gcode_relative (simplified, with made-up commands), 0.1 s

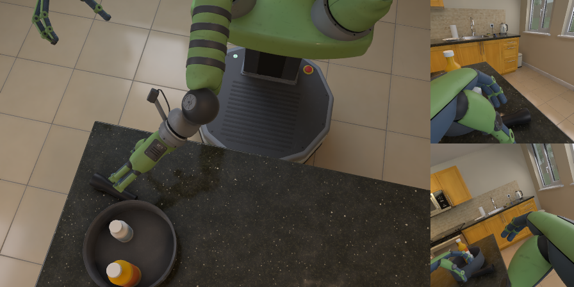R 378 -451 232, 63 61 -49, 77 -58 27, 118, tips 15 -28 141, 23 110 144, 6 110 144. L 637 -285 101, 2 -54 -84, -96 23 -18, 73, tips 15 3 144, 23 -85 144, 6 -85 144. Camera 900 -5 1033, -35 -9 -93, -22 98 -1

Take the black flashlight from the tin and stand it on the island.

T2 G91 G1 X2.7 Y-5.8 Z-1.0 A3.9 B-0.3 C0.3 S72.7
